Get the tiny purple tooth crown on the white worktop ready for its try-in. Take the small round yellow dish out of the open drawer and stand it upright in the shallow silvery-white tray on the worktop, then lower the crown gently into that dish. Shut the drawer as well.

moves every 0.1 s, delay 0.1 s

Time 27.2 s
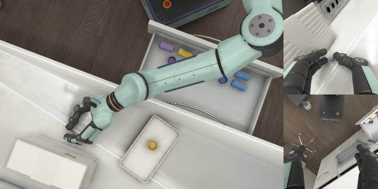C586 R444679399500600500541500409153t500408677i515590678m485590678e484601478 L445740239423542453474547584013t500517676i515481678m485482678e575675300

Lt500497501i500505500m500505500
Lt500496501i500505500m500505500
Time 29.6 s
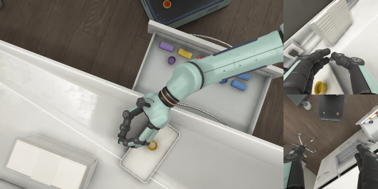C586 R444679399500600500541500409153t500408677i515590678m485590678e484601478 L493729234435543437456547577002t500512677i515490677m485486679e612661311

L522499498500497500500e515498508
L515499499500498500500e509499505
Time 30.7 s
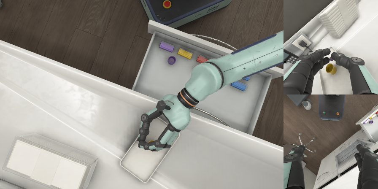C586 R444679399500600500541500409153t500408677i515590678m485590678e484601478 L507728231437543435454547575002t500512677i515490677m485486679e620660316

L512509495
L506509498
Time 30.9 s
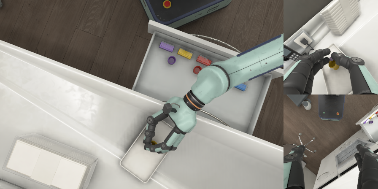C586 R444679399500600500541500409153t500408677i515590678m485590678e484601478 L510730230437543435454547575002t500512677i515490677m485486679e622662316

L502507499
L501506500
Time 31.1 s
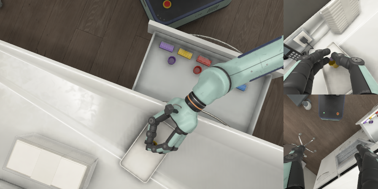C586 R444679399500600500541500409153t500408677i515590678m485590678e484601478 L510732229437542435454547575002t500512677i515490677m485486679e623664316

hold
hold
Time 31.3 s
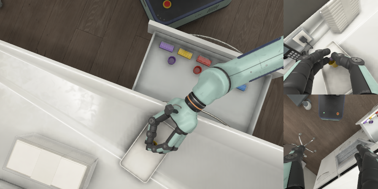C586 R444679399500600500541500409153t500408677i515590678m485590678e484601478 L510733229437542435454547575002t500512677i515490677m485486679e623665316

hold
hold
Lt500499500m500503499
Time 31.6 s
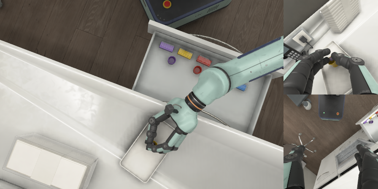C586 R444679399500600500541500409153t500408677i515590678m485590678e484601478 L510733229437542435454547575002t500512677i515490677m485486679e623665316

Lm500501500
Lt500500499m500499500
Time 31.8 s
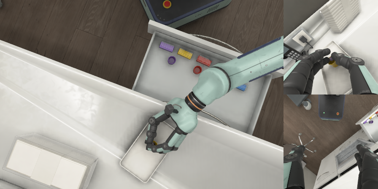C586 R444679399500600500541500409153t500408677i515590678m485590678e484601478 L510733229437542435454547575002t500513677i515490677m485485679e623665316

Lt500501500i500499500
Li500498500m500499500
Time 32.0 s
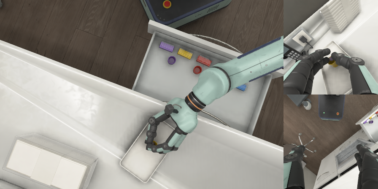C586 R444679399500600500541500409153t500408677i515590678m485590678e484601478 L510733229437542435454547575004t500513677i515490677m485484679e623665316

Lt500502500i500498500m500499500
Lt500503500i500496500m500497500
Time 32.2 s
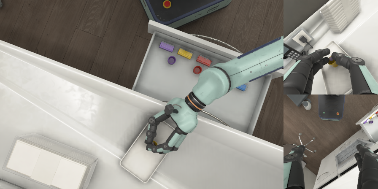C586 R444679399500600500541500409153t500408677i515590678m485590678e484601478 L510733229437542435454547575005t500514677i515489677m485484679e623665316

Lt500504500i500495500m500496500
Lm500499499
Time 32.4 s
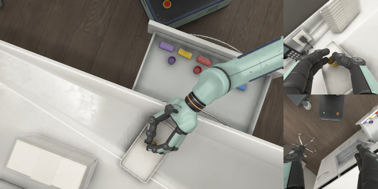C586 R444679399500600500541500409153t500408677i515590678m485590678e484601478 L510733229437542435454547575010t500516677i515486677m485482679e623665316

Lt500502500m500501499
Li500498501
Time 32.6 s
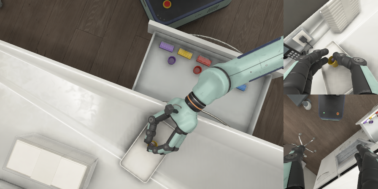C586 R444679399500600500541500409153t500408677i515590678m485590678e484601478 L510733229437542435454547575012t500518677i515484678m485482678e623665316

L500499500
L500498500
L500497500
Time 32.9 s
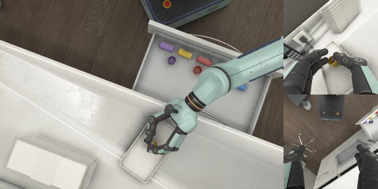C586 R444679399500600500541500409153t500408677i515590678m485590678e484601478 L510733229437542435454547575013t500518677i515483678m485482678e623664316

L500497500
L500497500
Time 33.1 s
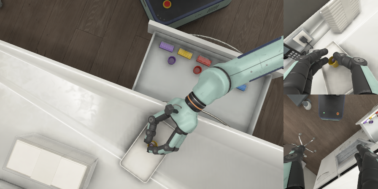C586 R444679399500600500541500409153t500408677i515590678m485590678e484601478 L510732229437542435454547575013t500518677i515483678m485482678e623664316

hold
L500499500
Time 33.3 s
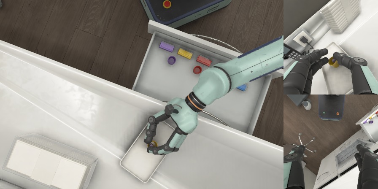C586 R444679399500600500541500409153t500408677i515590678m485590678e484601478 L510732229437542435454547575013t500518677i515483678m485482678e623663316

hold
hold
L504491505
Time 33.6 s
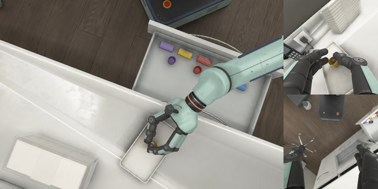C586 R444679399500600500541500409153t500408677i515590678m485590678e484601478 L510732229437542435454547575013t500518677i515483678m485482678e622663316

L507485511500499499500
L504487527504496497500
